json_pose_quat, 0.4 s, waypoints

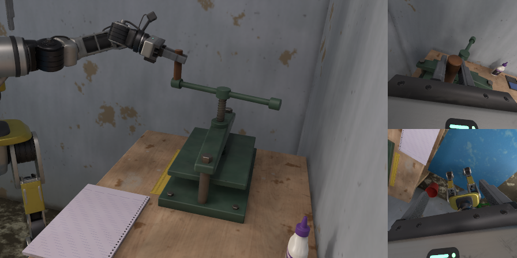R 338 29 482, 0 0 -100, 0 -100 0, 110. L 340 560 378, 56 78 -28, 81 -59 0, 25. Camera 1293 -4 624, -77 50 -40, 52 85 8
{"right": {"position": [0.338, 0.029, 0.482], "rotation": [0.001, -1.000, 0.000, -0.002], "gripper": 0.110}, "left": {"position": [0.340, 0.560, 0.378], "rotation": [0.273, -0.712, -0.364, -0.534], "gripper": 0.025}}

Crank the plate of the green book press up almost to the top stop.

{"right": {"position": [0.340, 0.030, 0.481], "rotation": [0.001, -1.000, 0.000, 0.000]}, "left": {"position": [0.429, 0.495, 0.379], "rotation": [0.231, -0.737, -0.305, -0.557], "gripper": 0.014}}
